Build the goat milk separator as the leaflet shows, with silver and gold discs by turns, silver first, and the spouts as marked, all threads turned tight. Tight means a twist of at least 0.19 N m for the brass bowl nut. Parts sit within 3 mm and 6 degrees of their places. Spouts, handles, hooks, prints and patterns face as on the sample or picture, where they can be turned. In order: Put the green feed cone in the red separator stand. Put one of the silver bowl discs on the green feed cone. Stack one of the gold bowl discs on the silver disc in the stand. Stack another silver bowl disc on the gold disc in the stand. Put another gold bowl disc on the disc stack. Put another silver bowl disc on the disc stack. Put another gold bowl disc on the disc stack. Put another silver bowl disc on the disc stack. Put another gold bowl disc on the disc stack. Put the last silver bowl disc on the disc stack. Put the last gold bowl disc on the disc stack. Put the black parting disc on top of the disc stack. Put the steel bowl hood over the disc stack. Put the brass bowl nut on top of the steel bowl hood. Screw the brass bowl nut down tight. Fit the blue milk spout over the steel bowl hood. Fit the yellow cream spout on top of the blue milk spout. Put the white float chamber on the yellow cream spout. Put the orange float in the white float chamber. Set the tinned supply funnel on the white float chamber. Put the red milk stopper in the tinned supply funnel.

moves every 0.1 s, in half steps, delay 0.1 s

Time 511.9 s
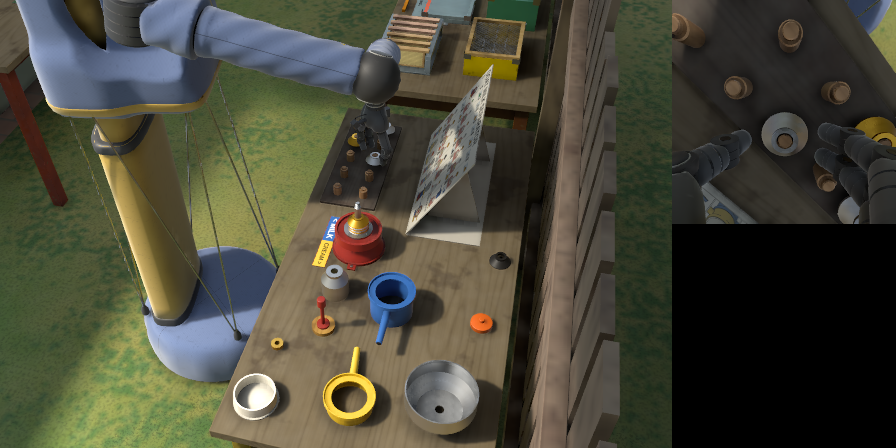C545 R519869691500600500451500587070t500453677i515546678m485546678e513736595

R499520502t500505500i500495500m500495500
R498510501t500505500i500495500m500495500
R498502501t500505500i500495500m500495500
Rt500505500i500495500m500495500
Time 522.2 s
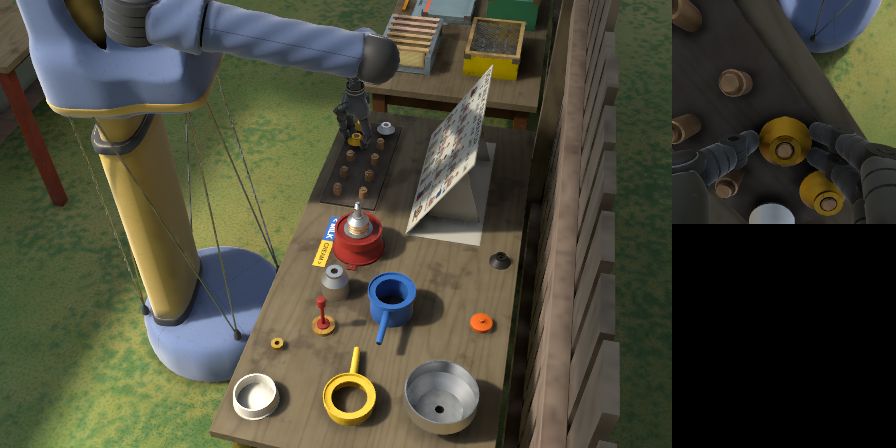C545 R504872716500600500443500582052t500462677i515537678m485537678e515738620

R498454483m500488497e509464484
R498444462498500501500i500488497
R499438435497500503500
R497440418496500505500
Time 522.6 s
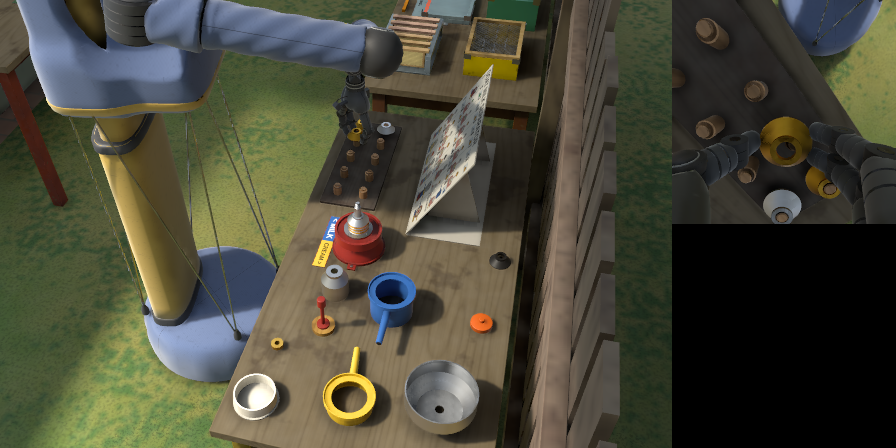C545 R504862708500600499443501582051t500463676i515536678m485537678e516729613

R499446404496500505500
R501450399496500505500e495456403
R499456398496500505500e492454402
R499456398496500505500e487456405
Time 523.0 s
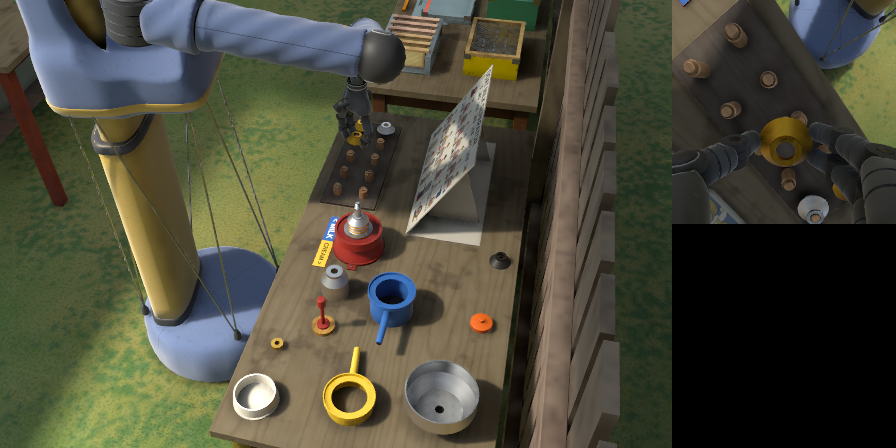C545 R504851687497600498443500582051t500463676i515536678m485537678e515720593

R499458398496500505500e481460402
R499460396496500505500e477460402
R498462394495500505500e473460401
R498462394e468460404
